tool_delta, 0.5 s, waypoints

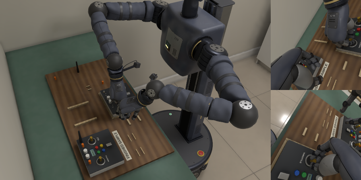R -62 945 901, -8 95 30, 24 31 -92, 4, tips 15 38 124, 24 56 126, 6 57 125, -10 43 56, -22 42 51. L -21 880 746, 0 100 0, 98 0 -18, 23, tips 15 -28 125, 23 -66 126, 7 -66 125, -10 -40 66, -22 -39 60. Base. Camera 1018, 1 69 72, 100 -1 0

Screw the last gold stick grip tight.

R500500500500538615496t501511496i499494498m500496498r500500500l500500500 L500500500500500500499t500500500i500499500m500499500r500500499l500500500 B500500500
